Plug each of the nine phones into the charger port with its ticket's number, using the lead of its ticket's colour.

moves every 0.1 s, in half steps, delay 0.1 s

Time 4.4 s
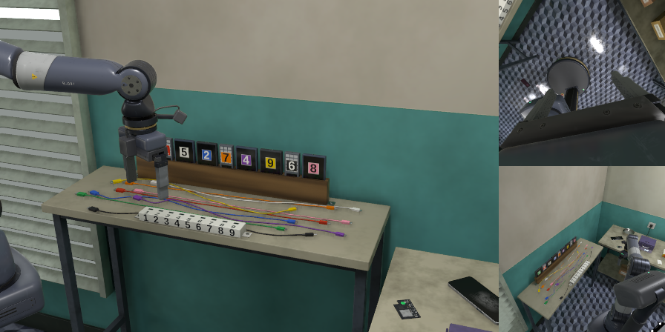C522 R443625531500600500566500425110e360552538

hold
B501497503
B504490509
B509480518
B514470527
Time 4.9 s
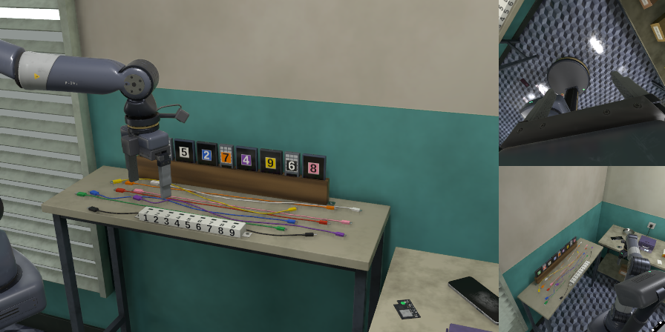C522 R445625532501600500567499426110e361551537

B518461535
B522455542
R502500499 B525449548
B527444551
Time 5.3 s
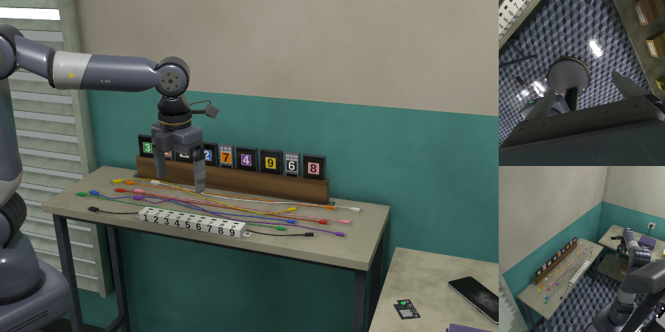C522 R465625539500600500577500436110e383551533

B528442554
B530440556
B529443553
B527444552
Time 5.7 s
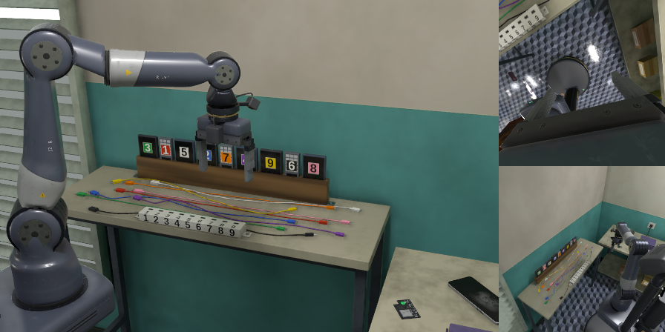C522 R486625549500600500585500448110e402552531

B525448549
B522455542
B519461536
B514469528
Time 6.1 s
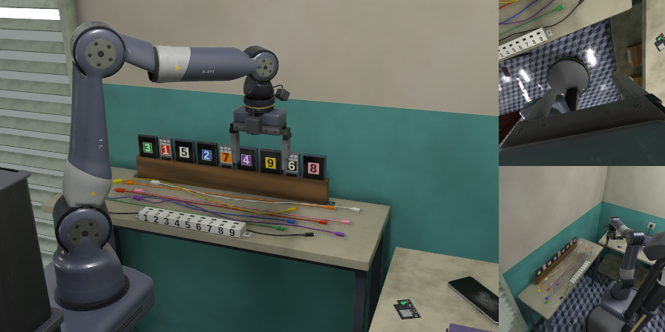C522 R506625564500600500592500461110e429552534

B509479520
B505490510
hold
hold
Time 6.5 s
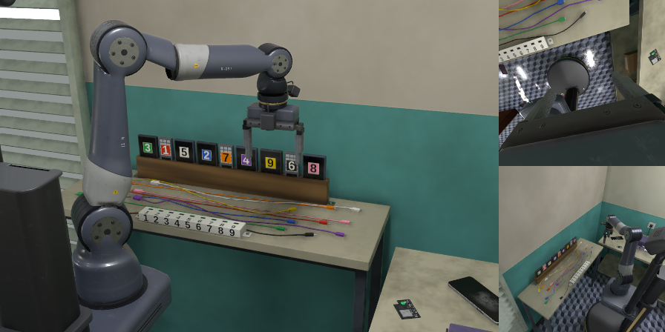C522 R511625568500600500594500465110e434551535

hold
hold
hold
hold
R501500506500496500460
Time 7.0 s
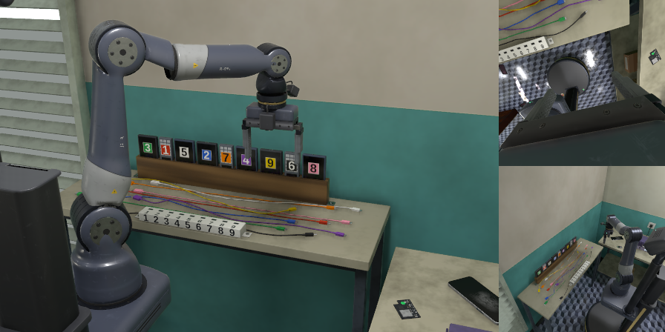C522 R510625568500600500594500465110e434552535

R501500513497490499460
R504502521493482497460
R505502527493474493460
R505502532492470491460
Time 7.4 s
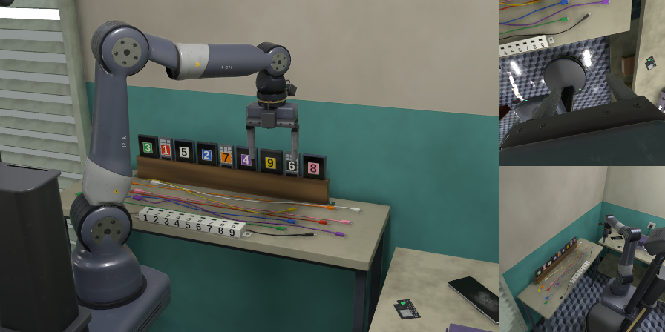C522 R511625572503600497597496478080e436552537

R504500530492468491466
R505502532491466489500
R507502531491466489500
R507502531491468489500
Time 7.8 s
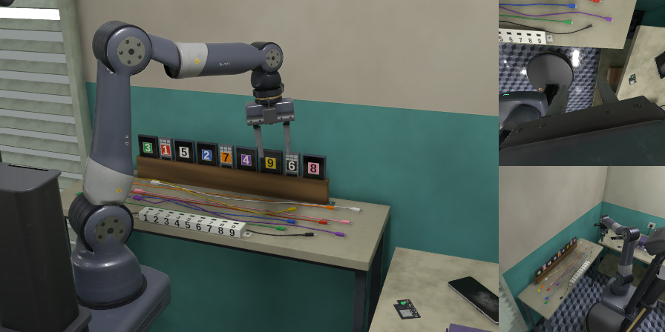C522 R513626579512599491599488503047e436552540

R507500531491468489500
R505500532491466489500
R505502532491466489500
R507502531491466489500
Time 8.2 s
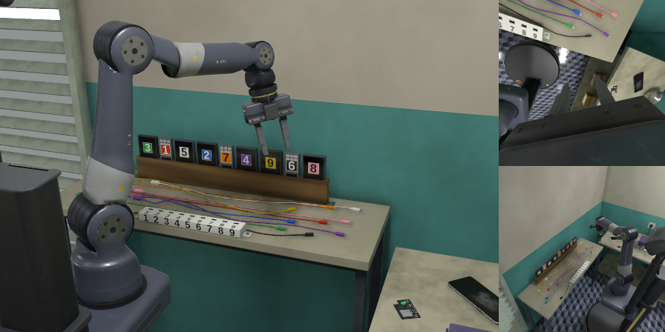C522 R514626585522597489595482526046e436553541

R507500531491468489500
R505500532491468489500
R505502532491468489500
R506502534491466489500
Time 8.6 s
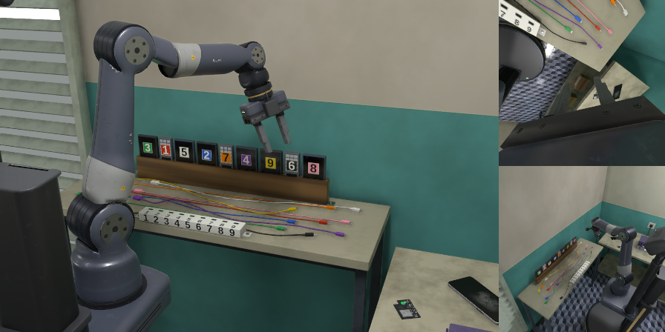C522 R516626593533594489583477550046e436553544

R506500534491466489500
R505500532491466489500
R505502532491468489500
R506502534491468489500
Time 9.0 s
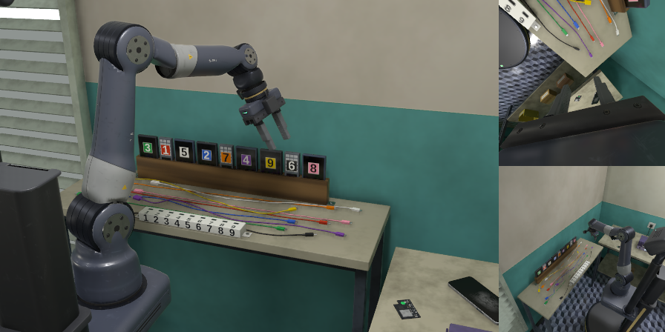C522 R517627601544590492563476573046e435554547

R505500535491466489500
R505500535491466489500
R505500535491468489500
R506500536491466489500
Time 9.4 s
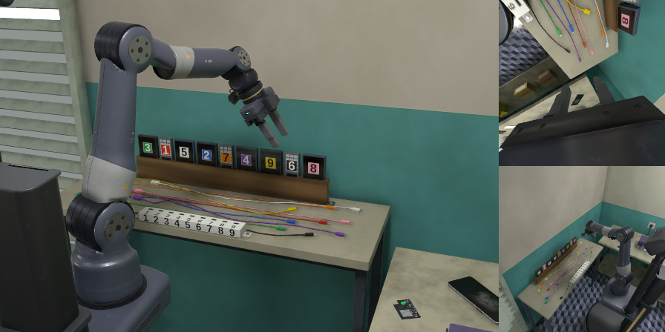C522 R518627609552585498541477588046e435554549

R505500535491466489500
R505502535491468489500
R505502535490468487500
R503502536490468487500
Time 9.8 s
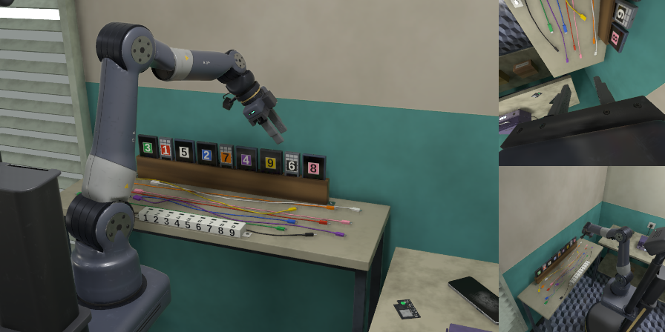C522 R520627617559580505515482597046e435555551

R503500536491468489500
R503502536489468490500
R503502536488468488500
R502502538490466487500
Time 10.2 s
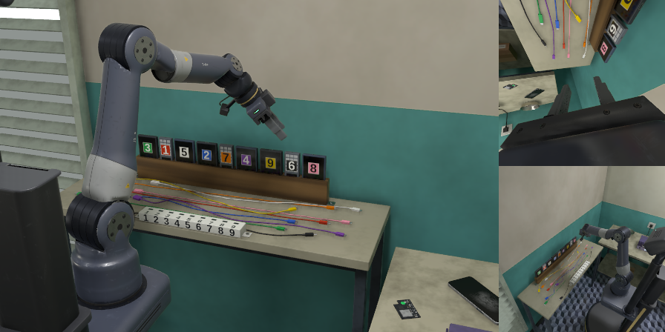C522 R520628624563577512493490599046e436555553

R502500538493468488500
R503502536494470490500
R502502534492472491500
R502502527496480493500
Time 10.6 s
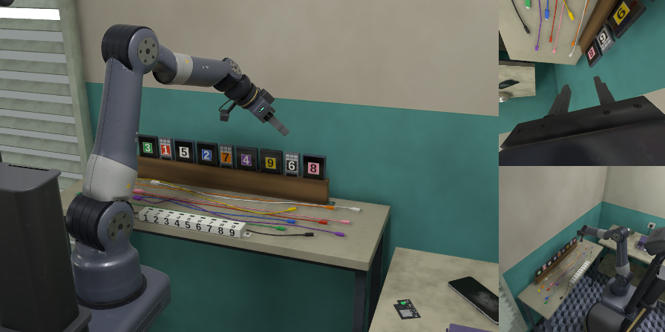C522 R521629634565572524467499594046e437556556

R503500520500486496500
R501498509
hold
hold
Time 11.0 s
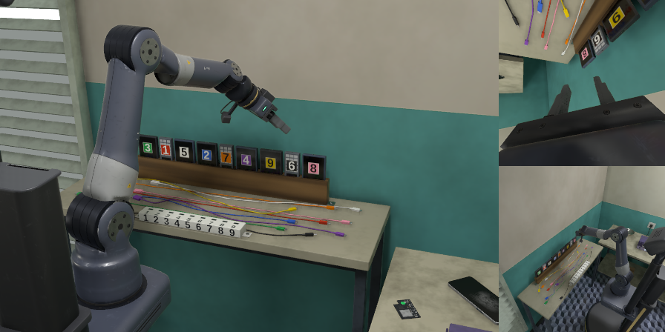C522 R521629637565571528461500592046e438557556

hold
hold
hold
R500498496
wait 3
R499502498
R499508498e500510500
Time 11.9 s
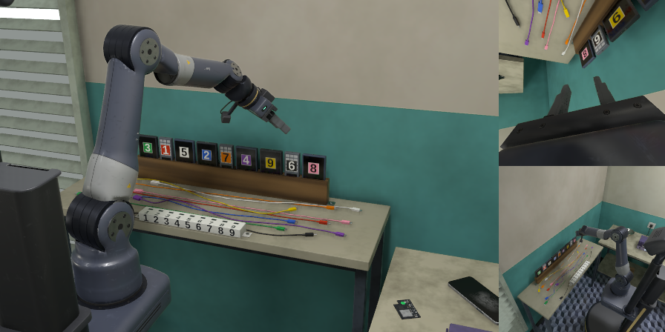C522 R521629636565571528461500592046e437557556

R500520500e500522500
R500530500e500534500
R499538498e500540500
R499546498e501542502
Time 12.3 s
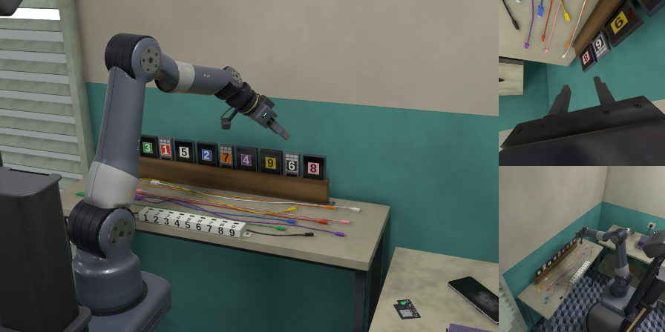C522 R521636636565571528461500592046e437563556

R499548498e502542503
R501546497e501542502
R501542497e501542502
R500540500e501542502
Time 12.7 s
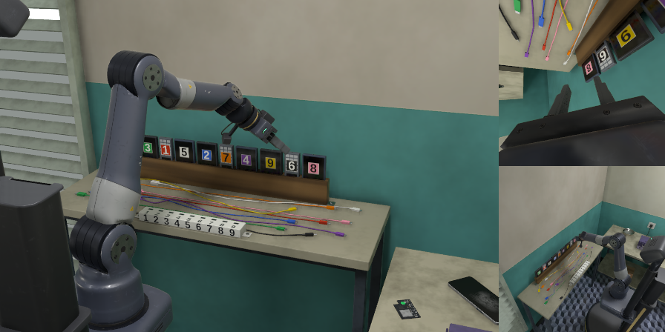C522 R521646636565571528461500592046e438573557

R500540500e501540502
R499538498e500540500
R501538497e500540500
R499536498e500540500
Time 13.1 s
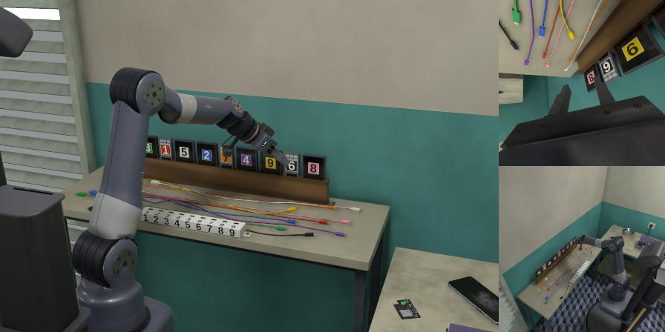C522 R521654636565571528461500592046e438579557

R499538498e500540500
R499540498e500540500
R502542499e500542500
R502538499e500542500
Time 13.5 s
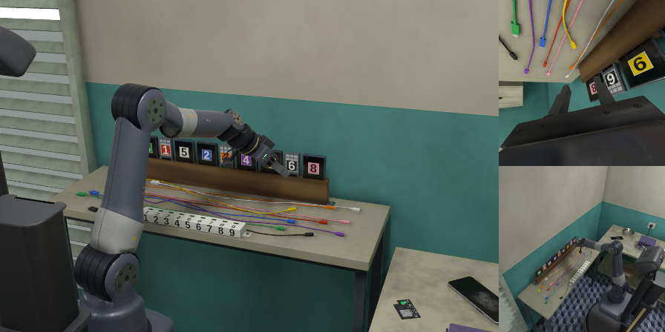C522 R521664636565571528461500592046e438591557

R499538498e500542500
R499540498e500542500
R499540498e500542500
R499540498e500542500
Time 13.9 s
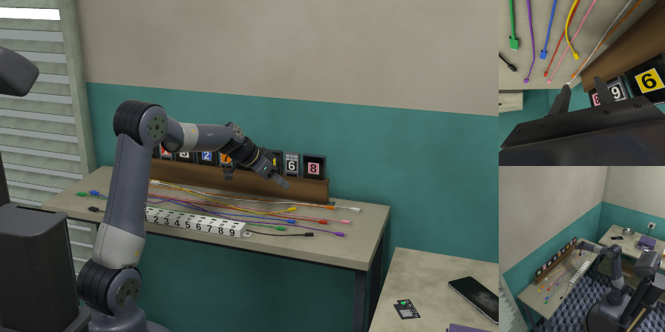C522 R521672636565571528461500592046e438597557

R499538498e499542498
R500530500e498540497
R500518500e499528498
Re499512498
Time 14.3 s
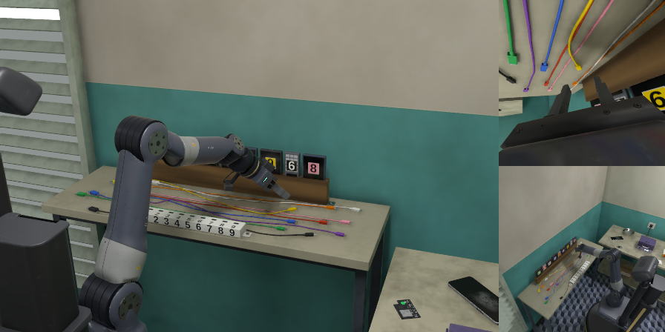C522 R521680637565571528461500592046e437608556

hold
R501500497
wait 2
R505508501500498500470
R514516503
